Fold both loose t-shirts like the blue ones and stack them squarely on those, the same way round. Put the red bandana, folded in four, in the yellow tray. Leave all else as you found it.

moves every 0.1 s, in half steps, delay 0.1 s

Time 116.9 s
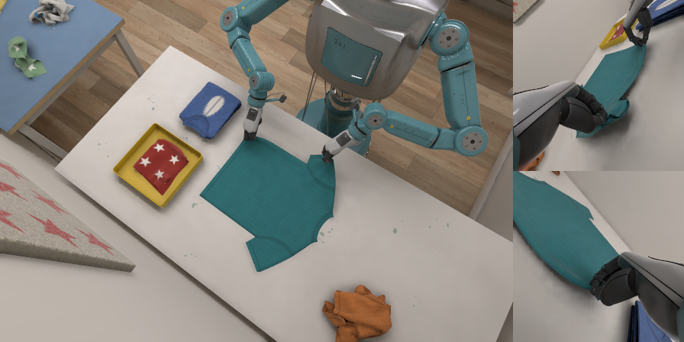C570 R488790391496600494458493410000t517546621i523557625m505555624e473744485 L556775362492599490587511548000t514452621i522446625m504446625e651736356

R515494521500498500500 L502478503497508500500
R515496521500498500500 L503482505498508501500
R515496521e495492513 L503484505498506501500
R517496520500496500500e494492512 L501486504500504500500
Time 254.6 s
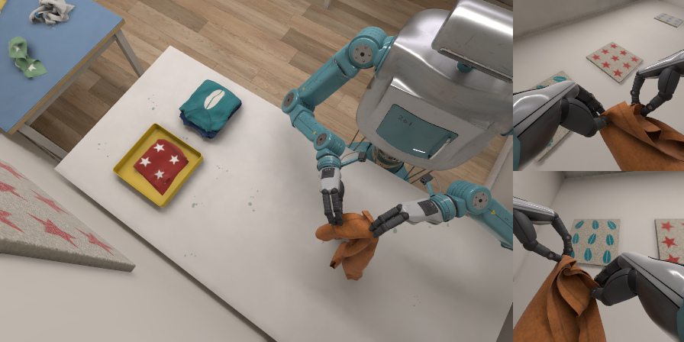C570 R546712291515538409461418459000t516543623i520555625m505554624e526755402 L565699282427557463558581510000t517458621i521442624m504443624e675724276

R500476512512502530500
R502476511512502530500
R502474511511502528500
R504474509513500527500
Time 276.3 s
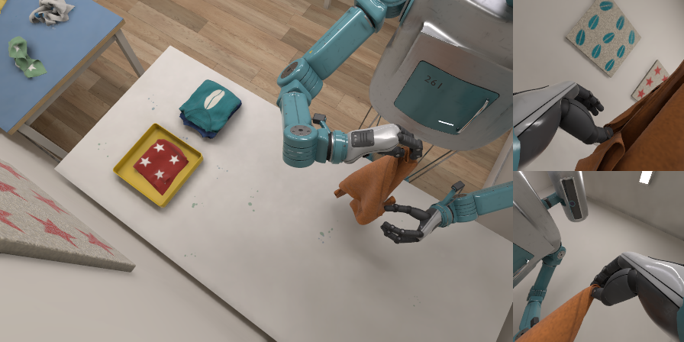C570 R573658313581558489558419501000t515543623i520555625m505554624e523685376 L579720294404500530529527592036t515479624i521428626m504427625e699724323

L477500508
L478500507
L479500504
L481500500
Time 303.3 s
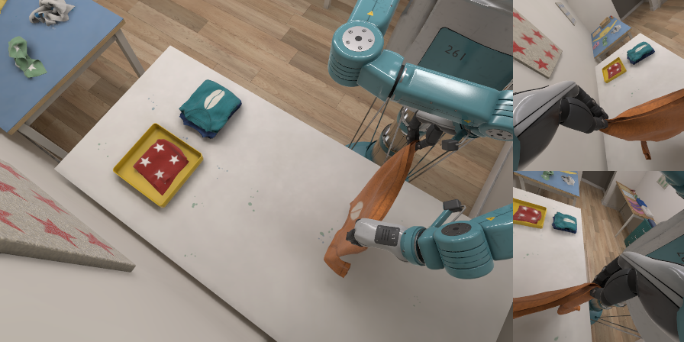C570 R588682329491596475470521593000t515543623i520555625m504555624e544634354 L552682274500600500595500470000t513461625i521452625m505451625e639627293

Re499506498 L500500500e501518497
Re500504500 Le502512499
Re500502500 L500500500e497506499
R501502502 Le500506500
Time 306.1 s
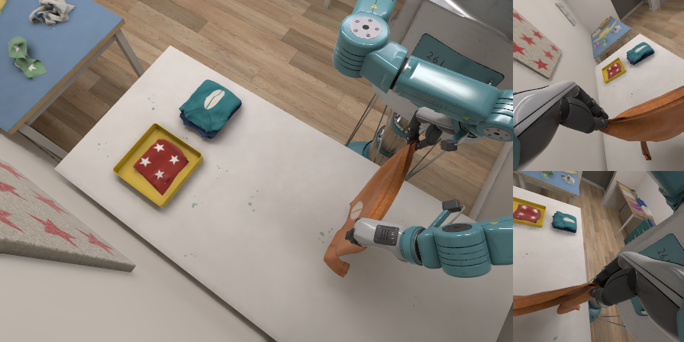C570 R588683329492597476470521593000t515543623i520555625m504555624e548633360 L552682274500600500595500469000t513461625i521452625m505451625e643625281

hold
R502500499
hold
L502500499
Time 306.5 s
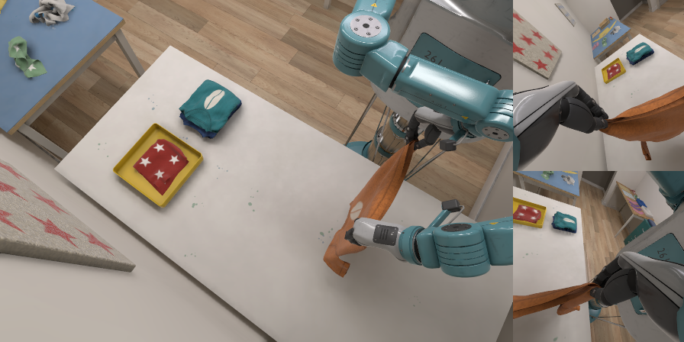C570 R588683329492597476470521593000t515543623i520555625m504555624e548633360 L552683274500600500595500469000t513461625i521452625m505451625e643625281

hold
hold
hold
hold
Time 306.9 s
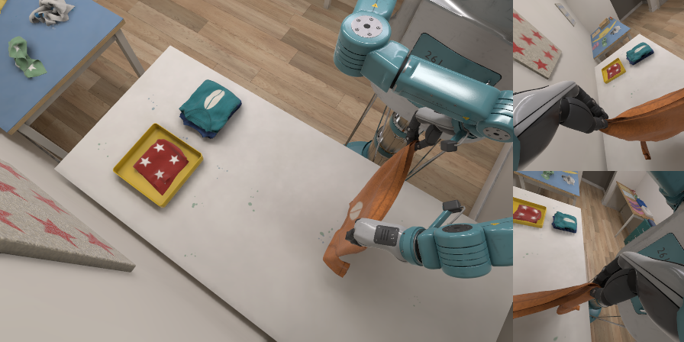C570 R588683329492597476470521593000t515543623i520555625m504555624e548633360 L552683274500600500595500469000t513461625i521452625m505451625e643625281

R500504500 L500504500
R500518500e499516498 L500518500e500522497
R500536500e499534498 L500536500e502542496
R499548498e497548497 L502550499e502554493
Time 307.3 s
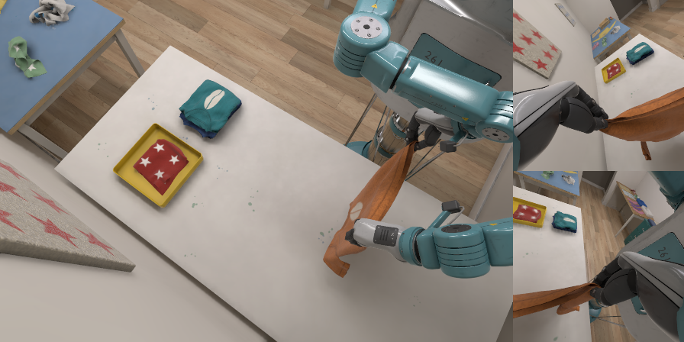C570 R588685329492597475470521593000t515543623i520555625m504555624e548637360 L552685274500600500595500469000t513461625i521452625m505451625e643629280

R499552498e497552497 L499552498e502554493
R500546500e497546497 L499548498e500548494
R501540502e497540497 L500542500e500544494
R501532502e497536497 L501532502e503542495
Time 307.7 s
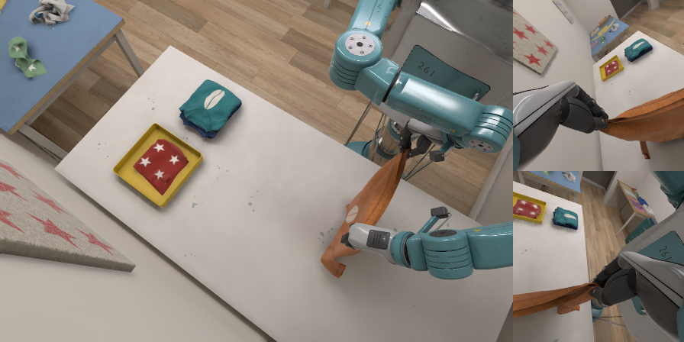C570 R588696328492597475470521593000t515543623i520555625m504555624e547647359 L552696274500600500595500469000t513461625i521452625m505451625e643640279

Re499522498 Le505526496
hold
hold
hold
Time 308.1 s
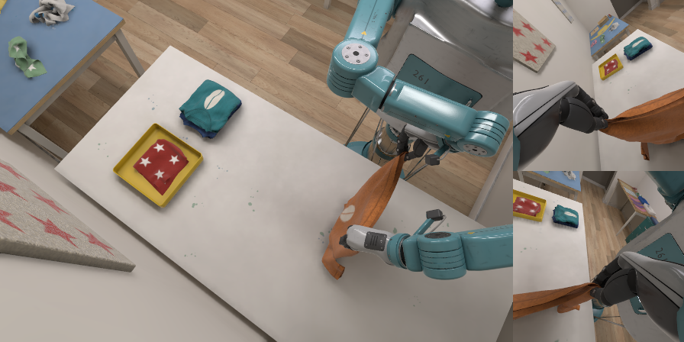C570 R588698328492597475470521593000t515543623i520555625m504555624e547650359 L552698274500600500595500469000t513461625i521452625m505451625e644643278

hold
hold
hold
hold
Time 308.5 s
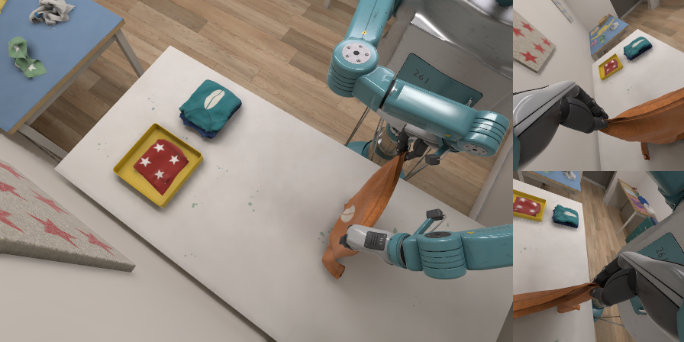C570 R588699329492597476470521593000t515543623i520555625m504555624e547650359 L552699274500600500595500469000t513461625i521452625m505451625e643643278

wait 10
R497504503 L497504503500498500500
R491508505e491490505 L491508505500496500500
R487514509e485486508 L484512509500494500500
R484518512e482490510 L479514513500494500500
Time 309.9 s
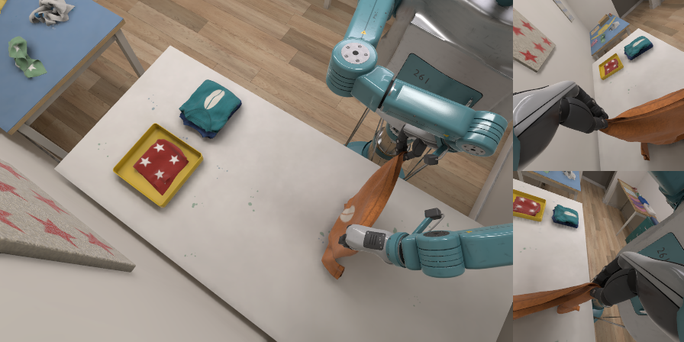C570 R587700329492597475470521593000t515543623i520555625m504555624e545648359 L551700275500600500596500471000t513461625i521452625m505451625e642643279

R479522513e481490512 L476518515500492500500
R476524515e478484514 L472520517500490500500
R476524515e479492513 L472524517500488500500
R476526515e477506513 L472524517500490500500
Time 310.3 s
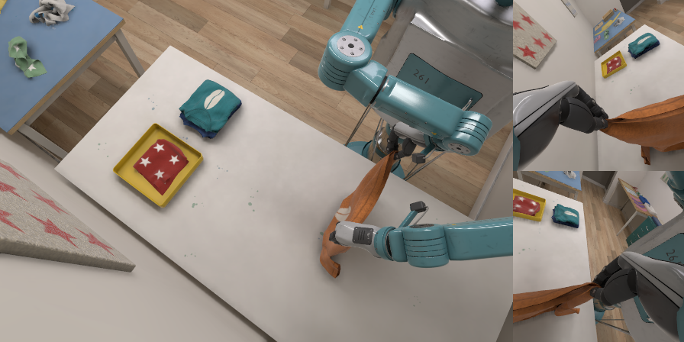C570 R583705332492597475470521593000t515543623i520555625m504555624e541646362 L546704278500600500597500477000t513461625i521452625m505451625e637644281

R476526515e477512513 L475526517500490500500
R476526515e477508513 L473522518498492501500
R478526517e484496512 L475524520498494501500
R478526517e486486512 L475524517500496500500
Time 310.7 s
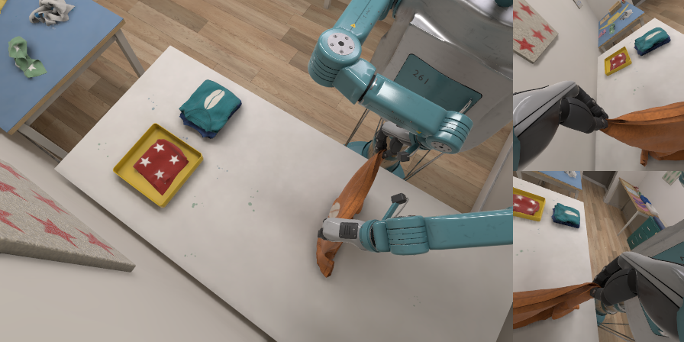C570 R578711335492597475470521593000t515543623i520555625m504555624e536648365 L540709282500600500599500483000t513461625i521452625m505451625e632645283

R478526517e482494513 L476526515500496500500
R476526515 L476528515500496500500
R478526517 L475528517500496500500
R478528517 L477530520500496500500
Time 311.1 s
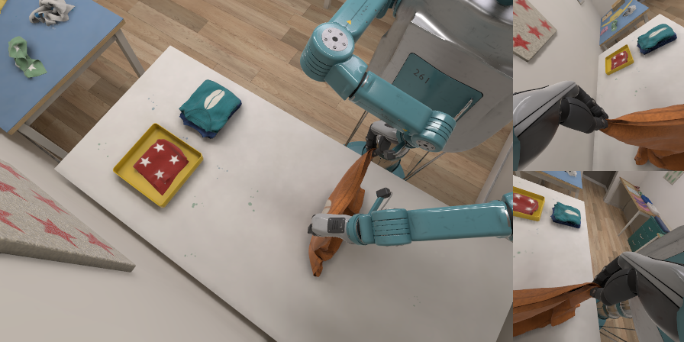C570 R573716339492597475470521593000t515543623i520555625m504555624e532648368 L535715285501600500599500486000t513461625i521452625m505451625e626648287

R479526516 L478526517498496501500
R479526516 L476528515498496501500
R479528516 L476528515500496500500
R478528517 L478528517500496500500
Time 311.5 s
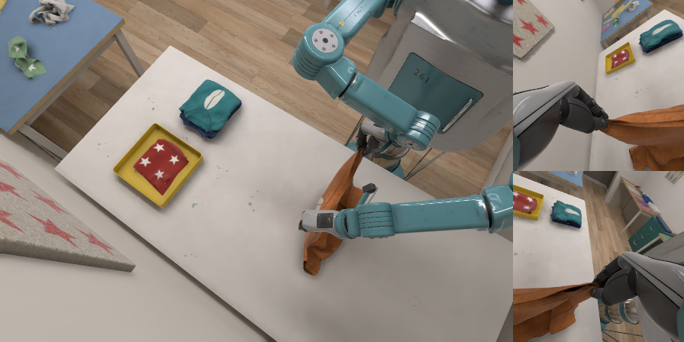C570 R568722342492597475470521593000t515543623i520555625m504555624e528651371 L530721289500600500599500489000t513461625i521452625m505451625e621652290

R478526517 L478530517500496500500
R478526517 L479530516500496500500
R481526514 L481528514500496500500
R482524513 L482528513500496500500
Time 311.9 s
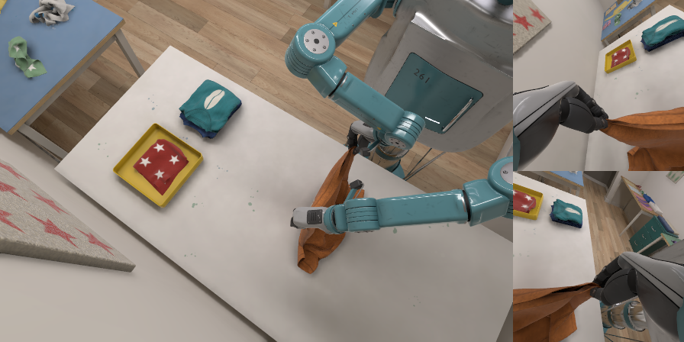C570 R563728346492597475470521593000t515543623i520555625m504555624e525654374 L525727292501600500600499492000t513461625i521452625m505451625e616656295

R484520512 L484524512498496501500
R485516510 L486520512
R491514508 L491514508500498500500
R494510505 L494510505500498500500
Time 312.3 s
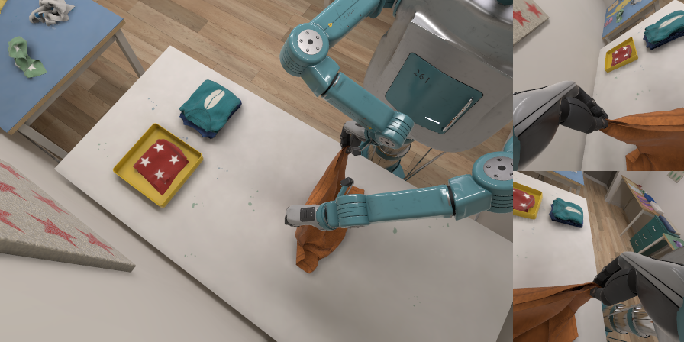C570 R560732348492597475470521593000t515543623i520555625m504555624e523656376 L522732295500600500600500494000t513461625i521452625m505451625e613659298

R497504503 L496506501
R498502501
hold
hold
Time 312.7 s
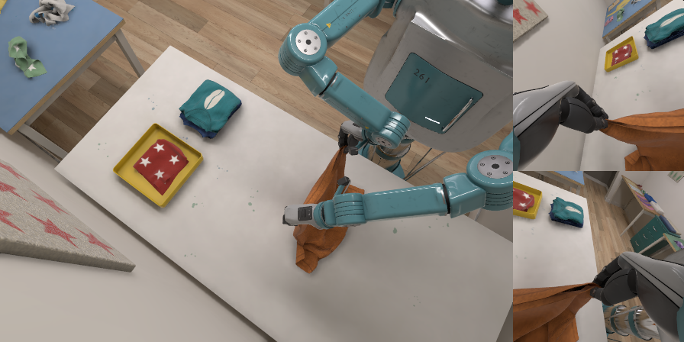C570 R559733349492597475470521593000t515543623i520555625m504555624e522656377 L521733295500600500600500495000t513461625i521452625m505451625e612660299

hold
hold
L502500499
R502498499
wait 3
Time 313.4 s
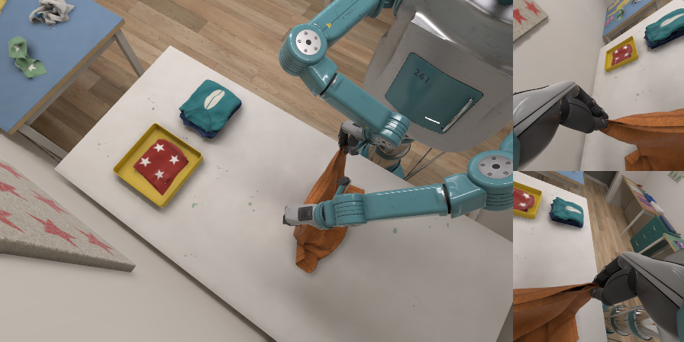C570 R560733349492597475470521593000t515543623i520555625m504555624e522656376 L521733295500600500600500495000t513461625i521452625m505451625e612660298

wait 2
L502500499
R502500499 L503500497 B500499500
R505500496 L505498496 B500498500
R506500495 L506500495 B500496500
R510500494 L508500493 B501494500
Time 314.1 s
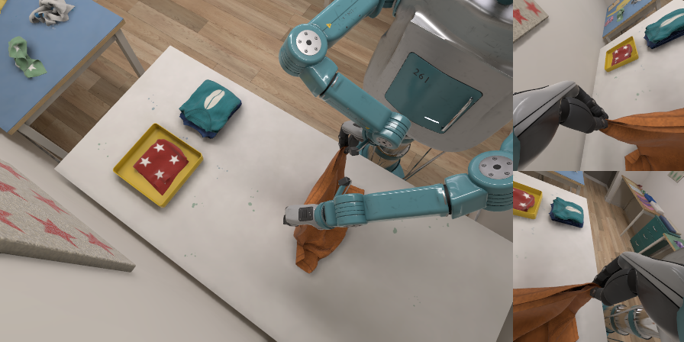C570 R560733348492597476470521593000t515543623i520555625m504555624e522656376 L522733295500600500600500495000t513461625i521452625m505451625e612660298

R512500492 L511500491 B501493500
R512500489 L512500489 B501492500
R516500488 L516500488 B500490500
R518500487 L519498486 B501489500
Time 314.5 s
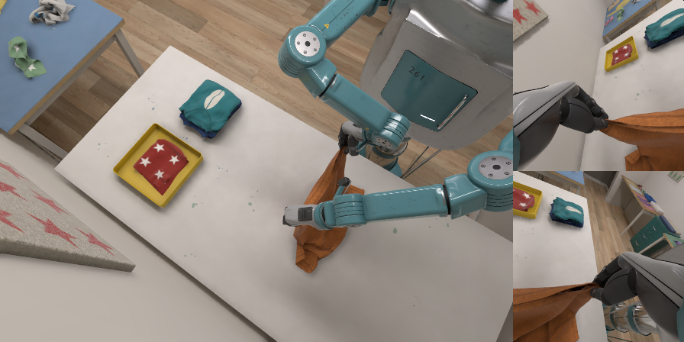C570 R560733348492597476470521593000t515543623i520555625m504555624e522657376 L521733295500600500600500495000t513461625i521452625m505451625e612658298

R519500486 L521500487e515484484 B501488500
R520500483 L521500484 B501487500
R524500482 L524500482 B501486500
R524498482 L525498480 B501486500
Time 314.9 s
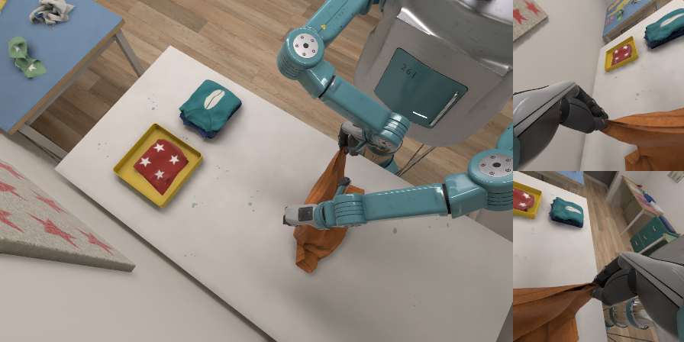C570 R560733348492597476470521593000t515543623i520555625m504555624e521659376 L521733295500600500600500495000t513461625i521452625m505451625e611655297

R527500482 L527500482 B501485500
R527500482 L525500480 B501484500
R525502480 L525500480 B502484500
R527500479 L527500479 B502484500
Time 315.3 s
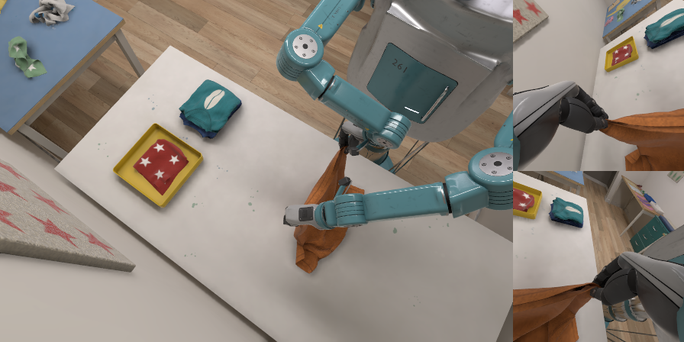C570 R560733348492597476470521593000t515543623i520555625m504555624e521660376 L521733295500600500600500495000t513461625i521452625m505451625e610654298

R528500478 L528500478 B501484500
R528500481 L528500481 B501483500
R527500482 L527500482 B501484499
R524500482 L524500482 B501485499
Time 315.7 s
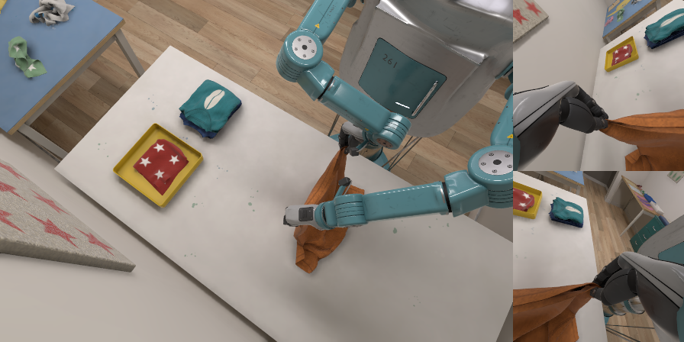C570 R560733349492597476470521593000t515543623i520555625m504555624e521661376 L522733295500600500600500495000t513461625i521452625m505451625e609653298

R524500482 L525500480 B501485500
R527500482 L525500480 B501485500
R524500484 L522500483 B501487500
R519500486 L521500487 B501488500
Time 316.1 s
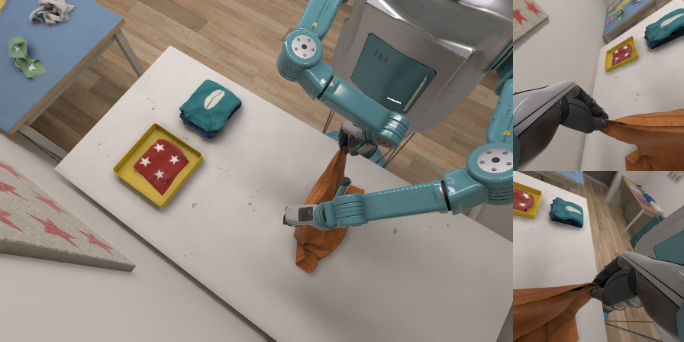C570 R560733349492597476470521593000t515543623i520555625m504555624e521662377 L521733295500600500600500495000t513461625i521452625m505451625e609653300

R519500486 L519500486 B501489500
R518500487e519496491 L517500485 B501490500
R515500490 L515500490 B501491500
R512498489 L513500491 B501492500
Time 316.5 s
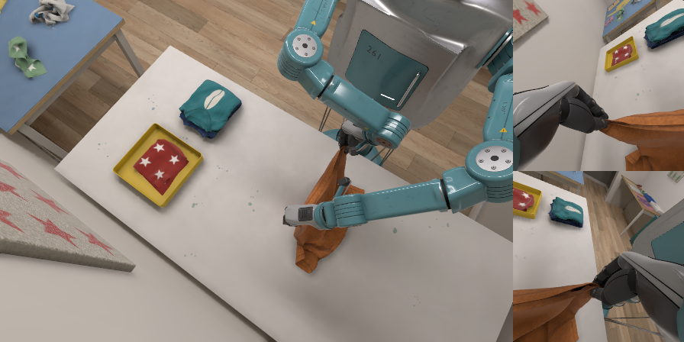C570 R560733349492597476470521593000t515543623i520555625m504555624e521662378 L521733295500600500600500495000t513461625i521452625m505451625e609652300

R509500492 L510500494 B501494500
R508500493 L508500493 B500496500
B500497500
L503500497
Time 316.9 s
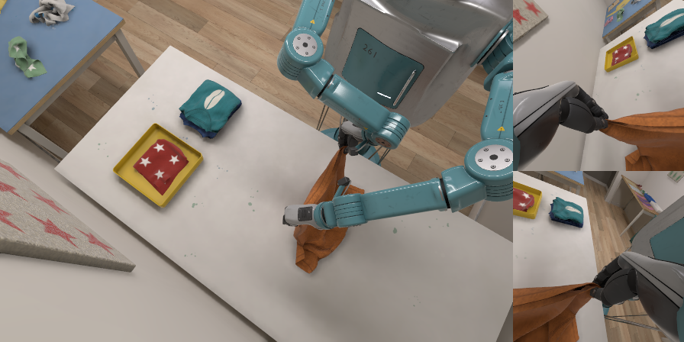C570 R560733349492597476470521593000t515543623i520555625m504555624e522662379 L521733295500600500600500495000t513461625i521452625m505451625e609652301

R500500500
hold
hold
hold
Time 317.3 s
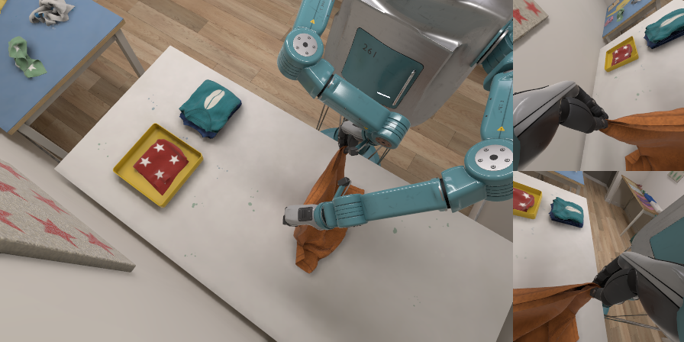C570 R560733348492597476470521593000t515543623i520555625m504555624e521662379 L521733295500600500600500495000t513461625i521452625m505451625e609652301

hold
hold
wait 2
R500498500e499502498 L500498500e502500499
Re497506500 Le503502495
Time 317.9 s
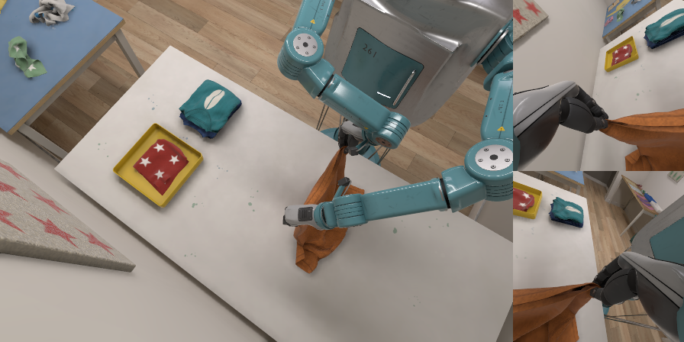C570 R560733349492597475470521593000t515543623i520555625m504555624e521662379 L521733295500600500600500495000t513461625i521452625m505451625e609652301

Re496508498 Le503504497
R500498500e496510498 Le505504496
Re495514497 Le505508496
Re493514498 Le507508496
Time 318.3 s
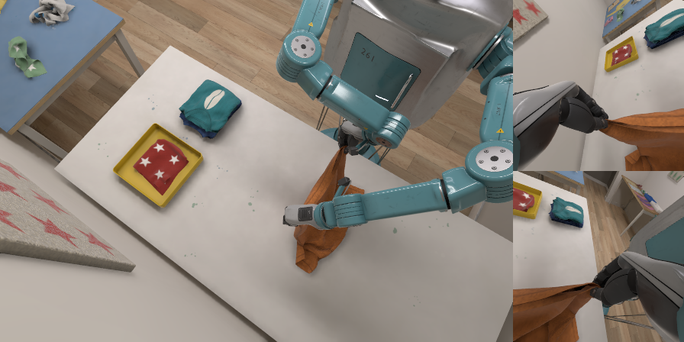C570 R560733349492597475470521593000t515543623i520555625m504555624e520665378 L521733295500600500600500495000t513461625i521452625m505451625e609654300

Re495518497 L500498500e507510496
Re495516497 Le507510496
Re495518497 Le506514498
Re495518497 Le507512496
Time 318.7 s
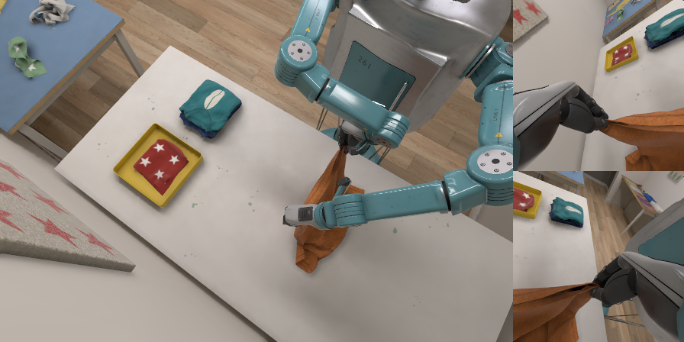C570 R560733349492597475470521593000t515543623i520555625m504555624e519668378 L521733295500600500600500495000t513461625i521452625m505451625e611656299

Re495516497 Le506510498
Re495518497 Le506512498
Re495518497 Le507514496
Re496516495 Le506514498
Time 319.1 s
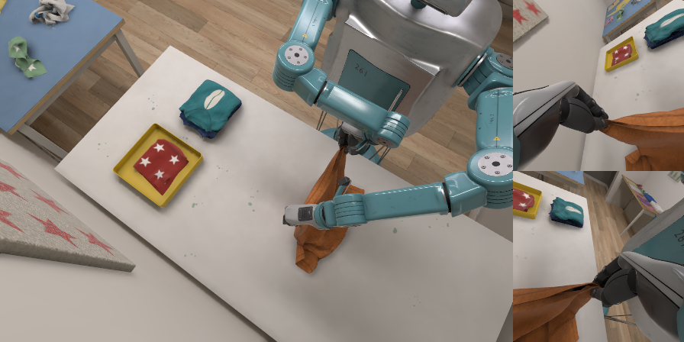C570 R560733349492597475470521593000t515543623i520555625m504555624e518672377 L521732295500600500600500495000t513461625i521452625m505451625e612659299

Re496520495 Le506516498
Re496522495 L500502500e506518498
R500500500e496520495 L500500500e506516498
Re496518495 Le506514498
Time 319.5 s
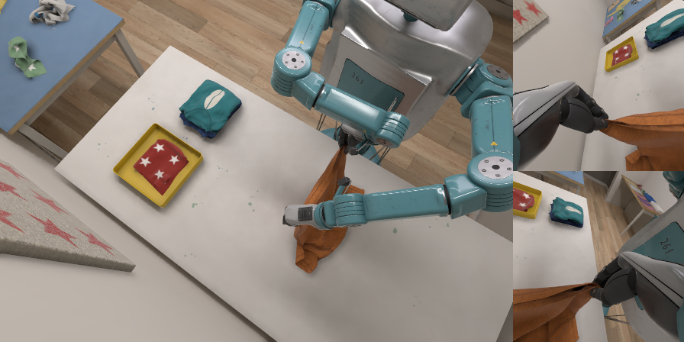C570 R560733349492597475470521593000t515543623i520555625m504555624e517676376 L521733295500600500600500495000t513461625i521452625m505451625e613662298

Re497514497 Le504510499
R500502500 L500502500
Re500506497 Le500504500
L500502500
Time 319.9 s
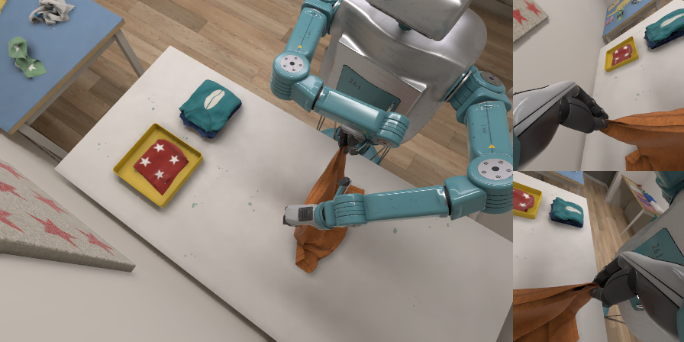C570 R560733349492597475470521593000t515543623i520555625m504555624e516678375 L521733295500600500600500495000t513461625i521452625m505451625e614664298

hold
hold
hold
hold
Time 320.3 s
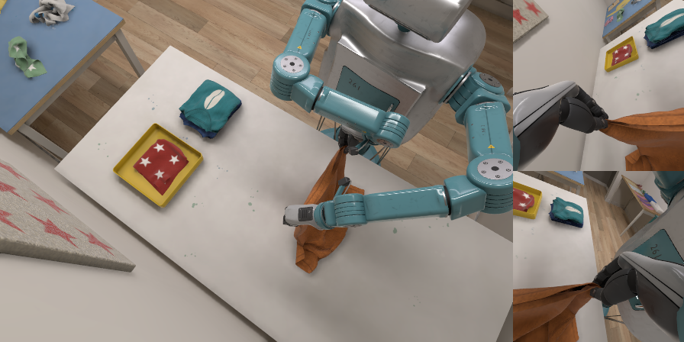C570 R560733349492597476470521593000t515543623i520555625m504555624e516679375 L521733295500600500600500495000t513461625i521452625m505451625e614664298

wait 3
R497502503 L495504504
R491506505e491494505 L490508506
R485512510e485494508 L485512510500502500500
R481514514e481498509 L482514513
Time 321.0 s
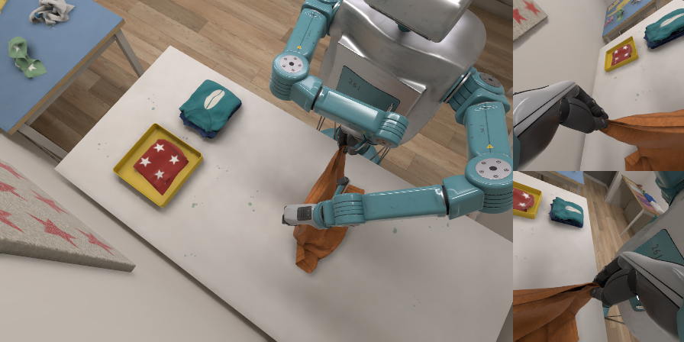C570 R558734349492597475470521593000t515543623i520555625m504555624e514678376 L520734296500600500600500495000t513461625i521452625m505451625e612664298

R478518517e477504510 L479518516500502500500
R475520517 L475520517500502500500e471506509
R473522518 L475522520e468504512
R475522520 L475522520500502500500e471504512
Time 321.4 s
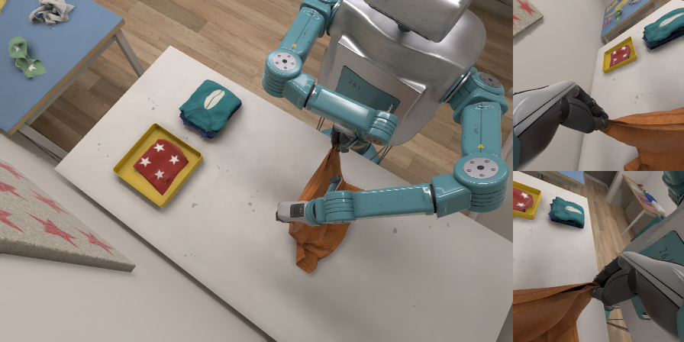C570 R554738353492597475470521593000t515543623i520555625m504555624e509679379 L515738299500600500600500493000t513461625i521452625m505451625e606666300

R475522520 L475524517500504500500
R475522520 L475524517
R476524518 L476524518500502500500
R475524517e476500516 L476522518498502501500
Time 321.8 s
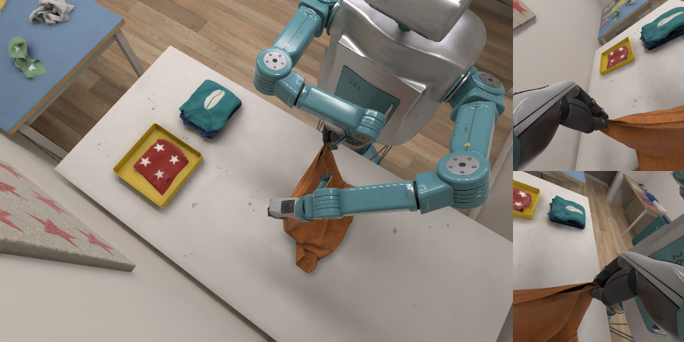C570 R548742357492597475470521593000t515543623i520555625m504555624e503682382 L510743303501600500600499491000t513461625i521452625m505451625e600669302

R475524517e481496514 L475522517
R476524518 L478524517500502500500
R476524518 L478526517
R478524517 L476526518500502500500
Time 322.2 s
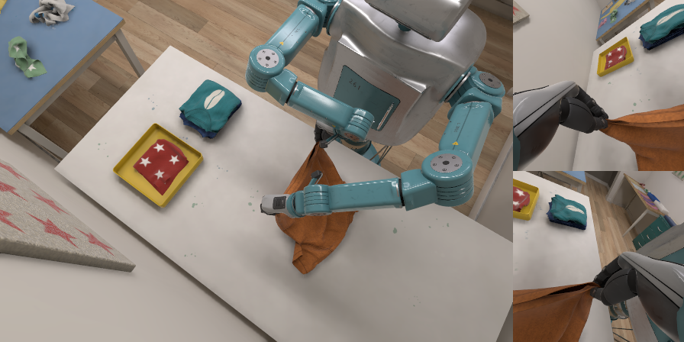C570 R543748361492597475470521593000t515543623i520555625m504555624e499682385 L505748307501600500599499489000t513461625i521452625m505451625e594672304

R478524517 L476524516
R476526518 L478526517
R478526517 L478528517500502500500
R478526517 L476528516
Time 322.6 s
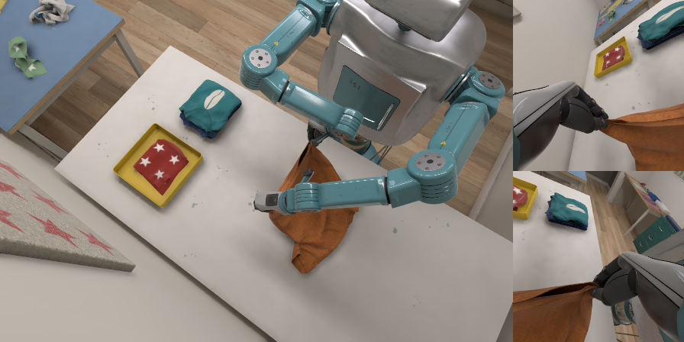C570 R538753364492597475470521593000t515543623i520555625m504555624e494685388 L500753310501600500599499488000t513461625i521452625m505451625e589677307

R476528516 L476526516
R476528516 L479526516
R479526516 L481526514500502500500
R482524513 L482526513
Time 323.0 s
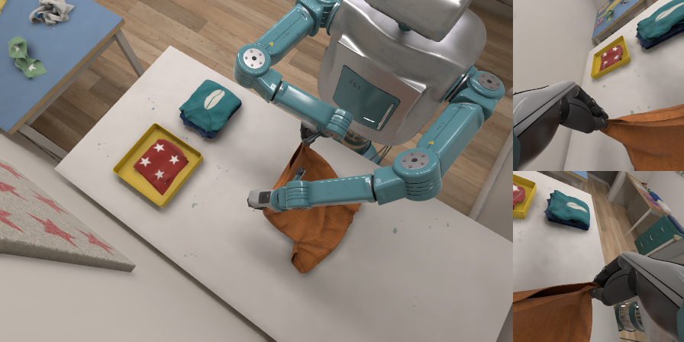C570 R533759368492597475470521593000t515543623i520555625m504555624e490688392 L495759314501600500599499487000t513461625i521452625m505451625e584682310

R484520512 L484522512
R487516509 L485518510500502503500
R491514508 L490514506
R494510505 L494510505
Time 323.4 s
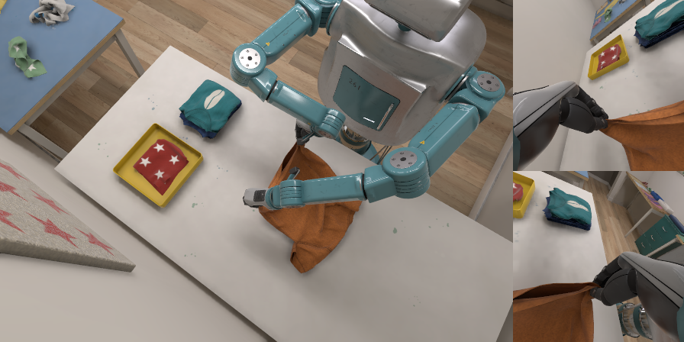C570 R530763370492597475470521593000t515543623i520555625m504555624e488690394 L492763316500600500599500486000t513461625i521452625m505451625e581687313

R495506504
hold
hold
hold
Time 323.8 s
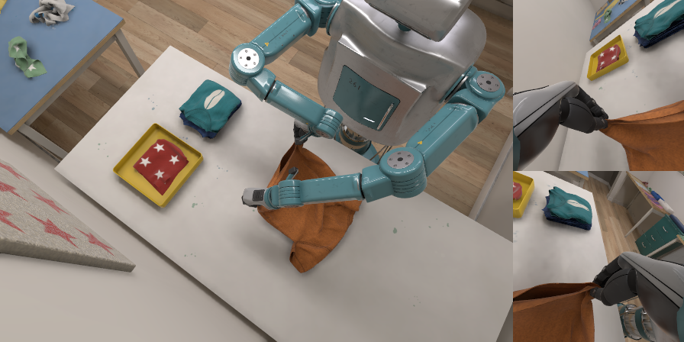C570 R529764371492597476470521593000t515543623i520555625m504555624e488691395 L492764316500600500599500486000t513461625i521452625m505451625e581687313

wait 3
R502500499
R503500497 L502500499 B500499500
R505500496 L505500496 B500497500
R506500495 L508500493 B500495500
R510500494 L509500492 B501494500
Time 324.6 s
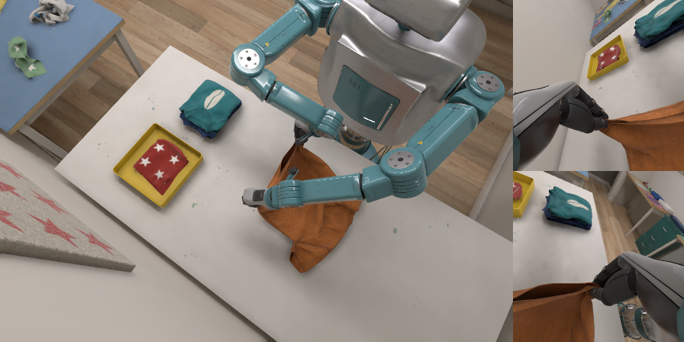C570 R529764370492597476470521593000t515543623i520555625m504555624e488691394 L492764316500600500599500486000t513461625i521452625m505451625e581687313

R513500491 L512500492 B501493500
R514500488e514496485 L514500488 B501491501
R516498488 L515500487 B500490501
R518498487 L518500487 B501489500
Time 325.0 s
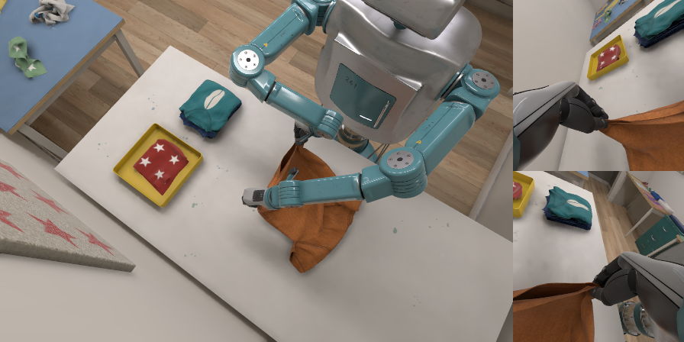C570 R529764370492597476470521593000t515543623i520555625m504555624e487691393 L492764316500600500599500486000t513461625i521452625m505451625e580686313

R519500486 L521500484 B501488500
R521502484 L522500483 B501486500
R522500483 L522500483 B501486501
R524498482 L524500485 B501485501
